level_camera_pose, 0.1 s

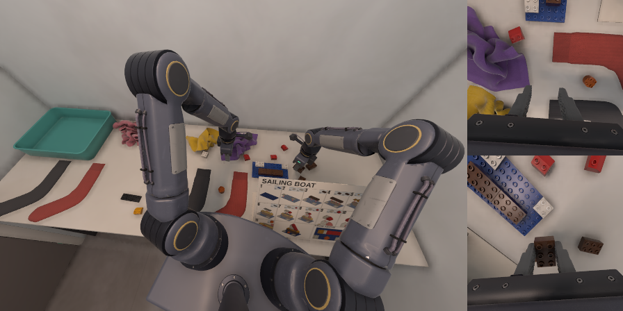R 318 718 404, 0 100 0, 71 0 70, 31. L -25 667 439, 0 100 0, -14 0 -99, 44. Base. Head 20 57. Camera 808, 0 84 54, 100 0 0
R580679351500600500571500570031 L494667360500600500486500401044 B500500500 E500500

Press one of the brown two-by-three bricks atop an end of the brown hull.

R569681351500600500544500590000
